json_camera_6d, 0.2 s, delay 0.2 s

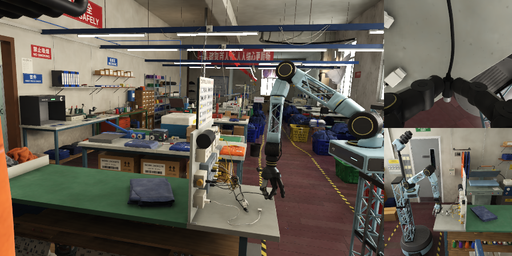R 457 401 1632, -6 100 6, 82 2 57, 8, tips 0 -17 175, 30 95 176, 0 15 176, -30 95 176. Base. Camera 702, 3 -99 -15
{"arm": {"position": [0.457, 0.401, 1.632], "rotation": [-0.564, -0.087, 0.821, 0.823, 0.017, 0.567], "gripper": 0.008, "thumb": [0.000, -0.017, 0.175], "index": [0.030, 0.095, 0.176], "middle": [0.000, 0.015, 0.176], "ring": [-0.030, 0.095, 0.176]}, "base": [0.000, 0.000, 0.000]}

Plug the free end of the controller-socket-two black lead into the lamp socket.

{"arm": {"position": [0.441, 0.400, 1.607], "rotation": [-0.513, -0.062, 0.856, 0.858, -0.021, 0.512], "gripper": 0.000, "thumb": [0.000, -0.007, 0.171], "index": [0.030, 0.095, 0.176], "middle": [0.000, -0.001, 0.170], "ring": [-0.030, 0.095, 0.176]}, "base": [0.000, 0.000, 0.000]}
